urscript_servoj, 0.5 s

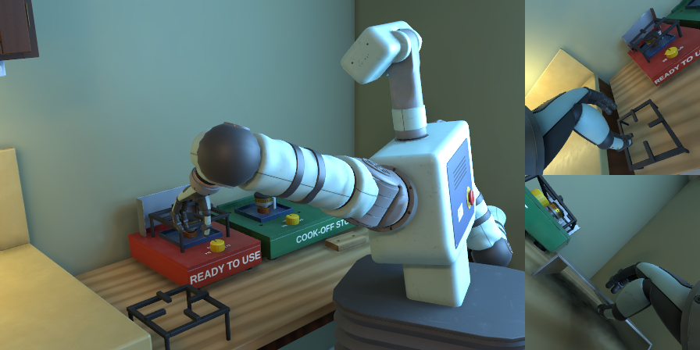R joints -22 0 75 97 129 -48 -76, 104 -659 40, 61 -49 -62, 48 -38 79, 30, tips 12 18 105, 20 60 105, 6 61 105. L joints 124 90 -109 135 90 -65 85, 440 222 263, 0 0 -100, -99 17 0, 50, tips 13 -8 104, 20 -71 105, 6 -71 106. Torso joints 227. Base. Camera -240 1209 724, 44 -85 -28, -89 -45 -4
servoj([-0.3865, -0.0029, 1.3007, 1.6877, 2.2561, -0.8305, -1.3265]) # right
rq_move(161) # right
set_thumb([0.012, 0.018, 0.105]) # right
set_index([0.020, 0.060, 0.105]) # right
set_middle([0.006, 0.061, 0.105]) # right
servoj([2.1678, 1.5791, -1.8973, 2.3574, 1.5702, -1.1263, 1.4856]) # left
rq_move(96) # left
set_thumb([0.013, -0.008, 0.104]) # left
set_index([0.020, -0.071, 0.105]) # left
set_middle([0.006, -0.071, 0.106]) # left
set_torso([0.227])
set_base([0.000, 0.000, 0.0000])

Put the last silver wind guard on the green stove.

servoj([-0.4336, 0.0430, 1.2628, 1.7727, 2.1678, -0.7357, -1.2064]) # right
set_middle([0.006, 0.060, 0.106]) # right
rq_move(97) # left
set_thumb([0.013, -0.008, 0.105]) # left
set_middle([0.006, -0.071, 0.105]) # left
set_base([0.000, 0.000, -0.0002])
